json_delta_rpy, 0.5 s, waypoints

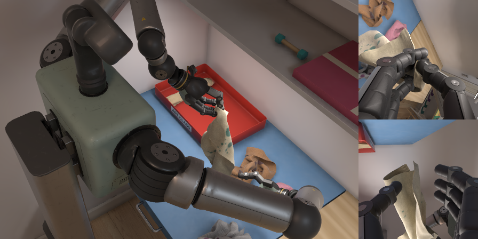R 435 -170 174, -35 90 -26, -93 -36 1, 49, tips 0 -34 145, 23 33 147, 0 33 146, -23 32 147. L 421 -52 453, 58 -45 -68, 46 -50 73, 0, tips 0 5 144, 23 5 144, 0 -11 149, -23 7 143. Base. Camera -212 -704 1349, 41 55 -73, 81 -59 1

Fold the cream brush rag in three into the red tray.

{"right": {"position": {"x": -12.9, "y": 33.8, "z": -12.6}, "rotation": {"roll": -0.1, "pitch": -0.1, "yaw": -0.1}, "grip": 0.31, "thumb": {"thumb_x": 0.0, "thumb_y": 4.5, "thumb_z": 0.1}, "index": {"index_x": 0.0, "index_y": -4.7, "index_z": 0.0}, "middle": {"middle_x": 0.0, "middle_y": -5.5, "middle_z": 0.0}, "ring": {"ring_x": 0.0, "ring_y": -4.7, "ring_z": 0.0}}, "left": {"position": {"x": -0.3, "y": 0.0, "z": 0.2}, "rotation": {"roll": -0.1, "pitch": 0.1, "yaw": 0.0}, "thumb": {"thumb_x": 0.0, "thumb_y": -13.1, "thumb_z": -7.0}, "index": {"index_x": 0.0, "index_y": 0.3, "index_z": -0.2}, "middle": {"middle_x": 0.0, "middle_y": 15.5, "middle_z": -6.0}, "ring": {"ring_x": 0.0, "ring_y": 0.7, "ring_z": -0.3}}, "base": {"forward": 0.4, "left": 0.2, "turn_left": 0.0}}
